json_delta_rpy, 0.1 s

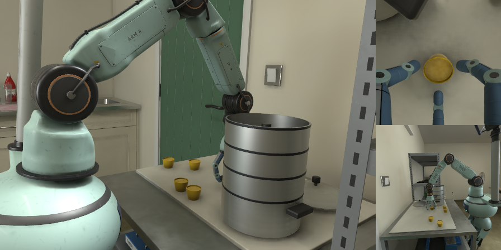R 493 18 43, -1 0 -100, -17 99 0, 66, tips 0 -41 146, 36 21 147, -35 20 147. Base. Camera -121 -662 394, 53 83 -19, 85 -53 3

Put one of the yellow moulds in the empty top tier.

{"arm": {"grip": 0.43}}
